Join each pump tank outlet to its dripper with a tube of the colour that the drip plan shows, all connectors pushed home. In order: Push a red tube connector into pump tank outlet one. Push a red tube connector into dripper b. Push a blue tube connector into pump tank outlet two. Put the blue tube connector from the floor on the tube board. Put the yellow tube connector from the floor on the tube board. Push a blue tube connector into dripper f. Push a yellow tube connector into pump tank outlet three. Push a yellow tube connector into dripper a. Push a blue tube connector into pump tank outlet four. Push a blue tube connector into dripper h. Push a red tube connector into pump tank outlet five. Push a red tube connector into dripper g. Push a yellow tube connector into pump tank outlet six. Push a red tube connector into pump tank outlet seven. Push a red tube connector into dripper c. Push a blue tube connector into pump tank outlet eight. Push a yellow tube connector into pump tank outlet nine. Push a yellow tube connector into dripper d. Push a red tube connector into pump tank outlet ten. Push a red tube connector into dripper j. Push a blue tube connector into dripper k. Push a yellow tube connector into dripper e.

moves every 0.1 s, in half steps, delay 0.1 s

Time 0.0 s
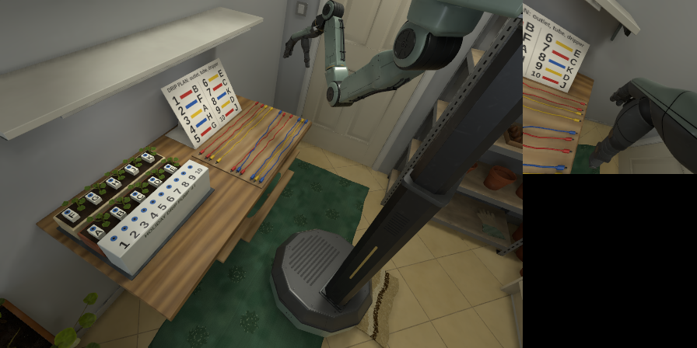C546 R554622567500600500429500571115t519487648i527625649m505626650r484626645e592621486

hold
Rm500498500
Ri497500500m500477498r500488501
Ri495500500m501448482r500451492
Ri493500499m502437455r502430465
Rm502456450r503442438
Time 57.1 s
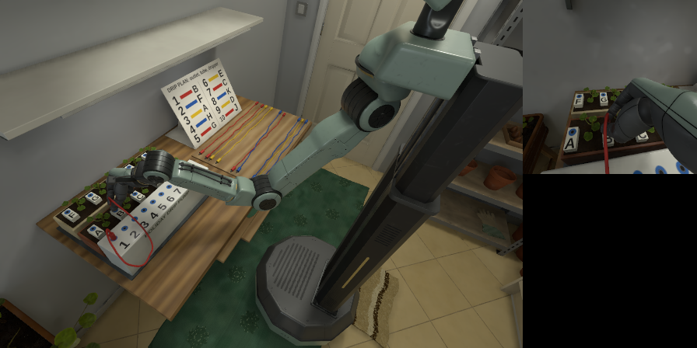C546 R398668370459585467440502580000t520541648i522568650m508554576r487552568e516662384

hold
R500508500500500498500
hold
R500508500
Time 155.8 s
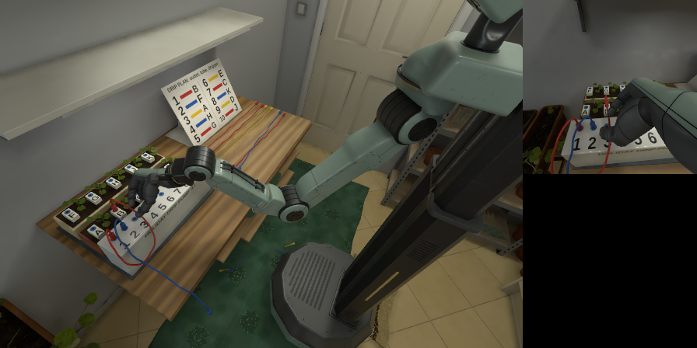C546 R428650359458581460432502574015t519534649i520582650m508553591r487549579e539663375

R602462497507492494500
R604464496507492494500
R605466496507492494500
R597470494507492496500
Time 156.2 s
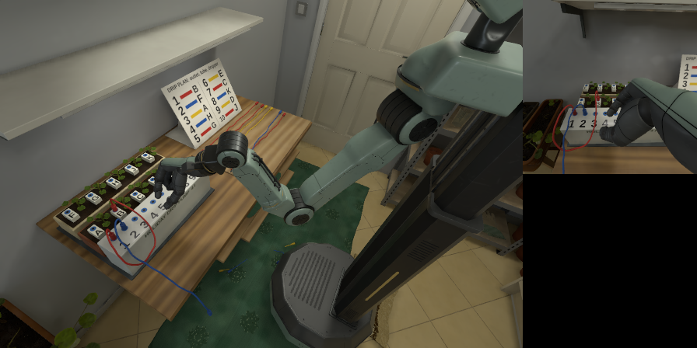C546 R450641359462584462429500570013t519533649i520580651m508552590r487549579e544667373

R560482495
R520496498502496498500
hold
hold
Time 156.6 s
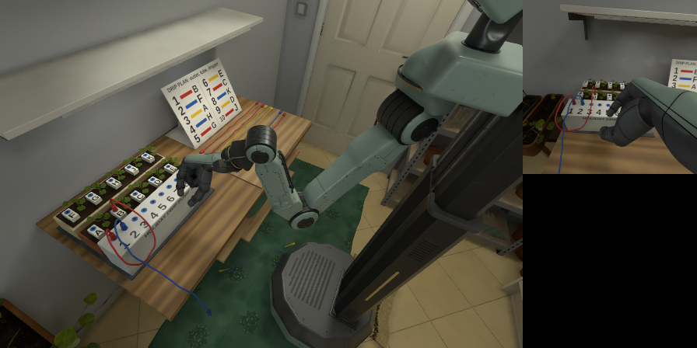C546 R461638358464586463427498568013t519533649i520580651m508552590r487549579e546667372

R502498500
B495500500
B486500500
B476500500
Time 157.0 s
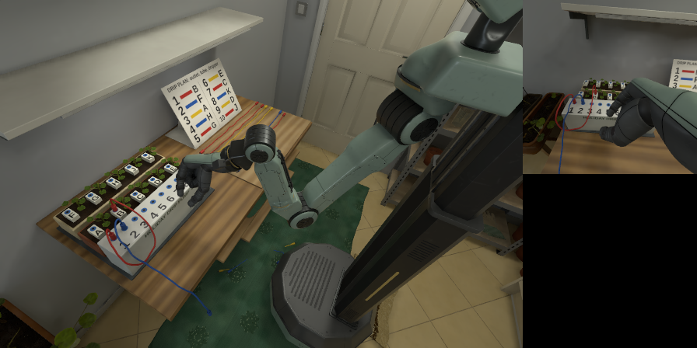C546 R462638357465586463426499568013t519533649i520580651m508552590r487549579e548667371

B467500500
B459500500
B452500500
B447500500
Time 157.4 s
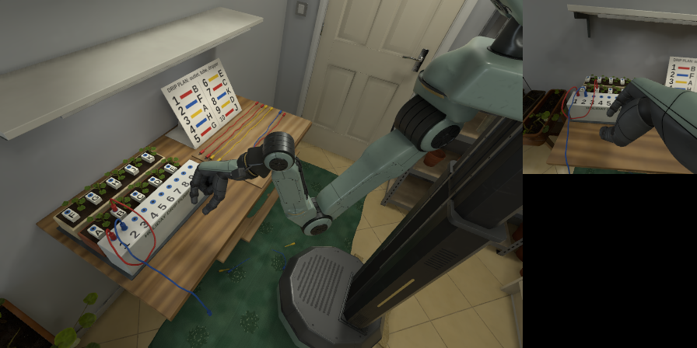C546 R476638350465586463426499568013t519533649i520580651m508552590r487549579e563667362

B444500500
B442500500
B442500500
B444500500
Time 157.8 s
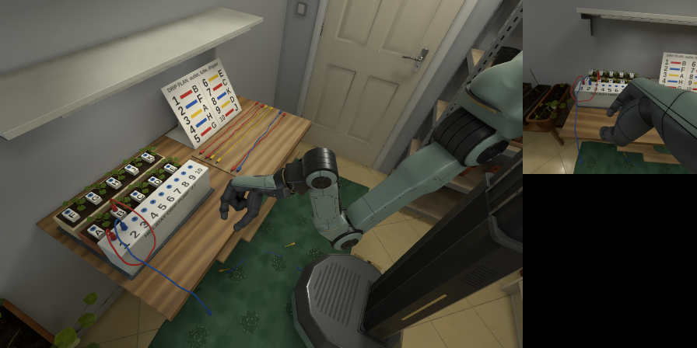C546 R499638338464586463426499568013t519533649i520580651m508552590r487549579e586667350

B447500500
B451500501
B458500501
B466500500
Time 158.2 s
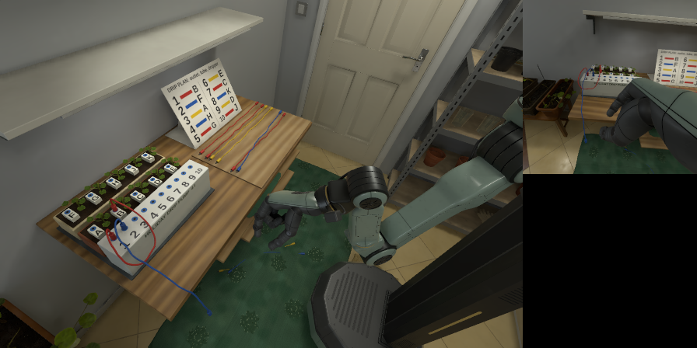C546 R519638326464586463426498568013t519533649i520580651m508552590r487549579e605667340

R497502503 B475500500
B484500500
hold
hold
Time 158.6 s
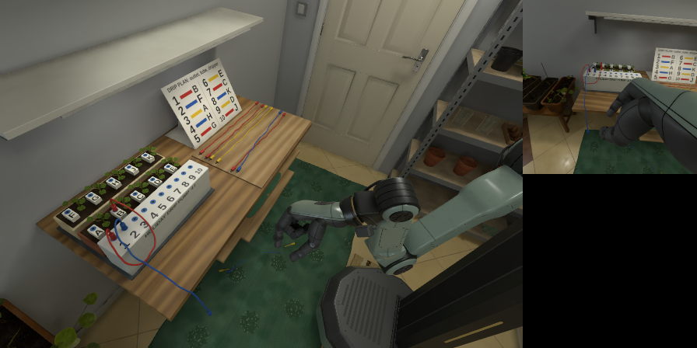C546 R528638322464586463426498568013t519533649i520580651m508552590r487549579e612667336

hold
hold
hold
hold
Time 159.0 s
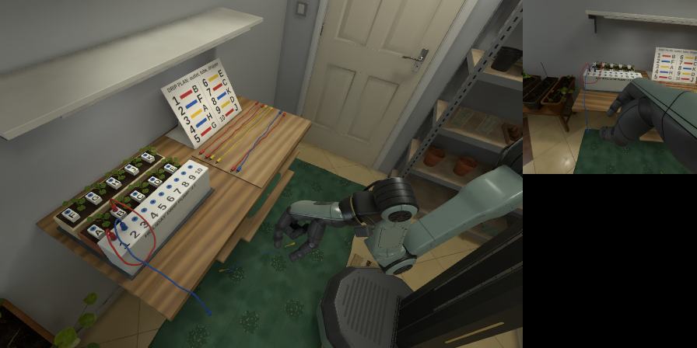C546 R527638322465586463426499568013t519533649i520580651m508552590r487549579e612667337

hold
hold
Rt500499500i500502500
Rt500489502i499513502
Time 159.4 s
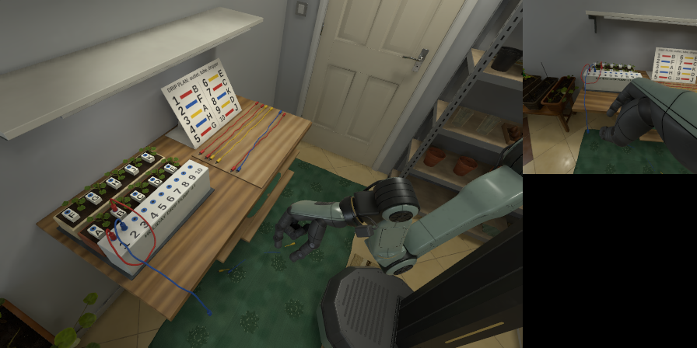C546 R527638322465586463426499568013t519533649i520580651m508552590r487549579e612667337

Rt500475503i499527502
Rt500462500i499538498
Rt501469498
Rt500479496i500517496
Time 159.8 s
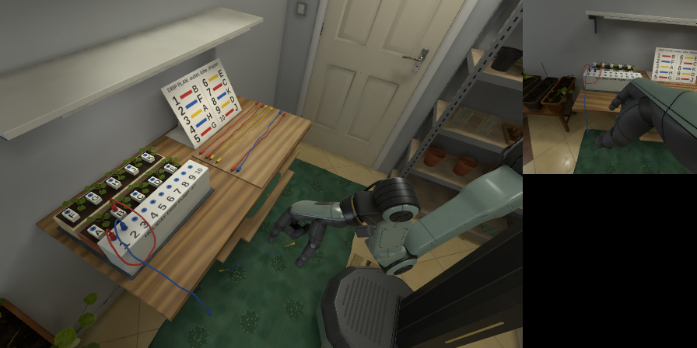C546 R527638322464586463426499568063t519501651i519614651m508553590r487549579e612667337

Ri501507498
hold
hold
R518528529502506498500t500501500i500494501
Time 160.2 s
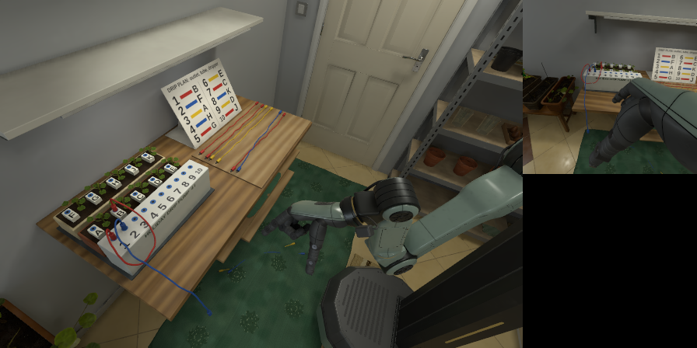C546 R527638322464586463426499568082t519488648i520625648m508553590r487549579e612667337

R537556560503510493500t500504501i500491502
R546566570502512491500t500507501i500489501
R546566570502512491500t500509500i500490500
R543566569505512493500t500510500i500490500
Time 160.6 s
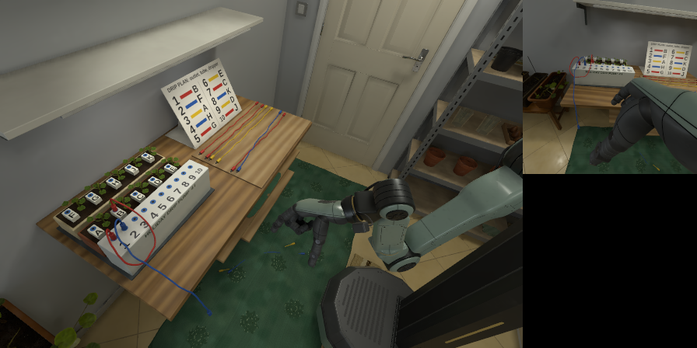C546 R535650335466588467432501573070t520493649i520613650m508553590r487549579e625675344

R541566567505512493500t500510500i500490500
R543566567504512491500t500510500i500490494
R543564569504514491500t500510499i500490488
R543564569504514491500t500510493i501491484
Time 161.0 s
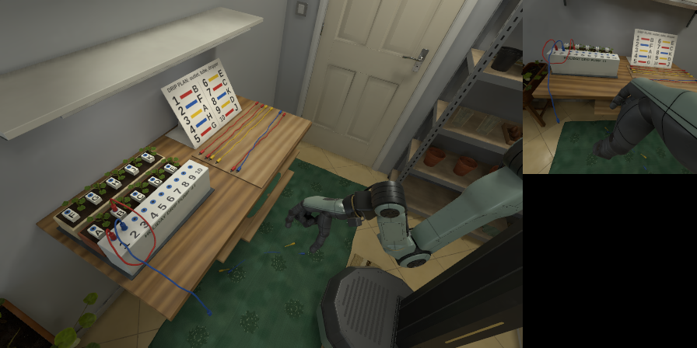C546 R545665350469591472439503579050t520506649i520598646m508553590r487549579e641681350

R543566567504512491500t501511486i502491487
R543566567505512493500t502510482i502491493
R543566569505512493500t502509487i502491497
R543566569505512493500t501508493i501494499
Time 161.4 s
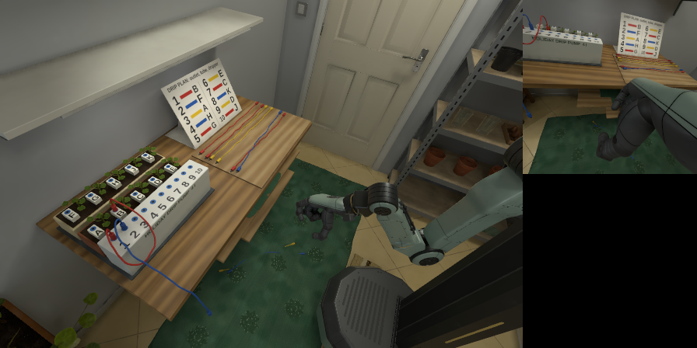C546 R555680365472593477446504584029t522521632i522586631m508553590r487549579e657684352

R543566567505514493500t500509498i500495500
R543566567504514491500t500508500i500497500
R543566569504512491500t500503501
R541564569507512492500t500499499i501495498m500500499r500500499
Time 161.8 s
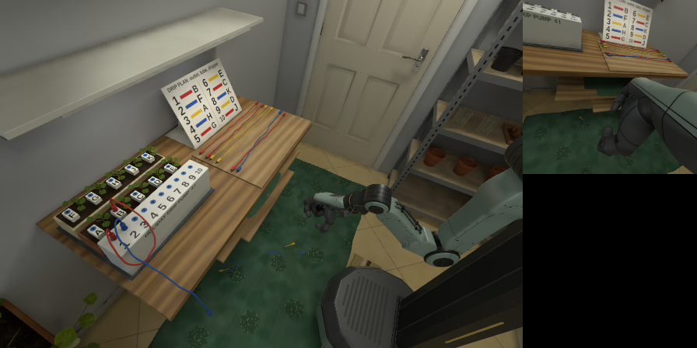C546 R565694381476595482455506589016t522531629i523580631m508552590r487549579e669684351

R541564569507514492500t500497500i500499500m501500500r500500501
R543566569505514493500t500502500m500500501r500500501
R543566567505512493500t500502500i500499500m499500500r500499500
R541564567505512493500t501508497i501493497m500500497r500500497
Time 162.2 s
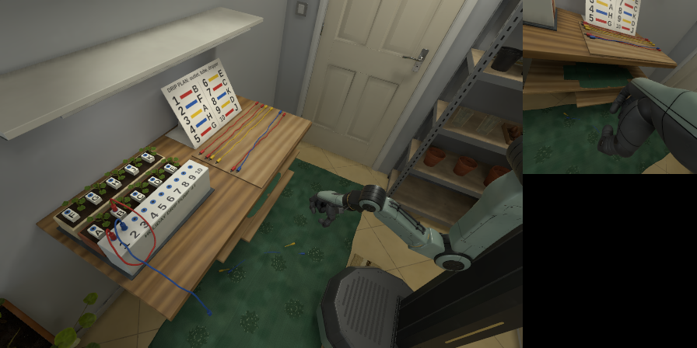C546 R575709396480597486464506593015t522531629i523579630m508552590r487549580e677684348

R541564569506514491500t500502500i500501500m500500499r499500500
R541566569506514491500m500500501r500500501
R543566569505512493500
R543566569505512493500
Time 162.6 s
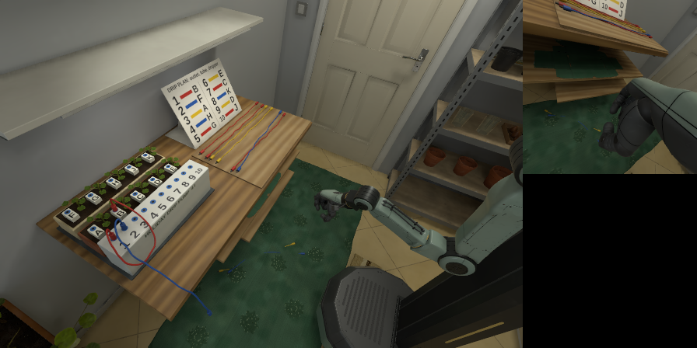C546 R584724412485598490473505596012t522534629i523579630m508552589r486548579e677684345

R541566569507512492500
R539564569507514492500
R541564569506514491500
R542564571506512491500
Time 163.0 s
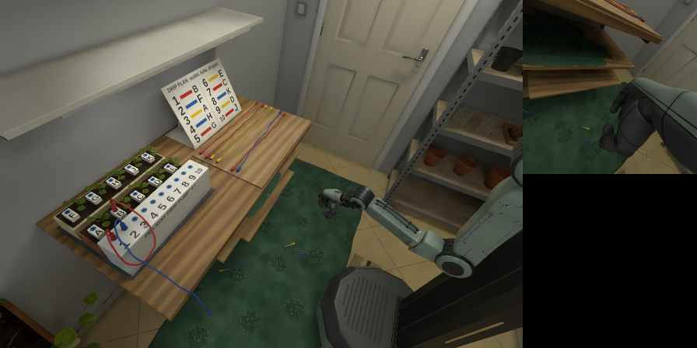C546 R595739427490599494483504598013t522534629i523579630m508552589r487548580e674684345

R540564571506512491500
R542564571507512492500
R540564571505512493500
R539564569504514491500
